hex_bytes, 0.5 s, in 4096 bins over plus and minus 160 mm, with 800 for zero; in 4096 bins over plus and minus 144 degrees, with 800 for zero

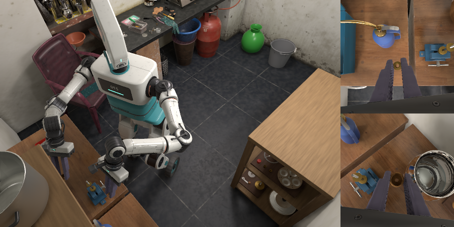R -534 973 430, -6 87 -48, -99 -1 11, 27. L -303 962 347, -26 92 -30, -76 0 65, 16. Base. Camera 2040, -4 79 62, 100 5 0

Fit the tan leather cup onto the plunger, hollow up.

7D4376861854801772CCF800800800800800800FFB800800800
